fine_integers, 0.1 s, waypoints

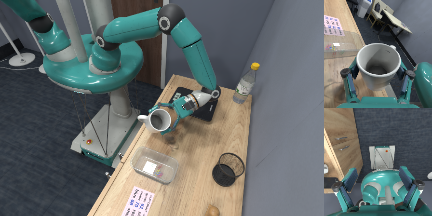R 461 71 366, 0 0 -100, 0 -100 0, 96. L 308 538 121, 69 -65 -31, -44 -72 53, 78. Camera 670 692 635, -63 -24 -74, -38 92 3
46101,7128,36610,31416,-6,-22,9598,30755,53751,12131,20712,-1696,11795,7777

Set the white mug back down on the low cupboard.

46083,7100,36594,31418,-7,-11,9600,29588,53673,11715,20718,-3628,12517,6816
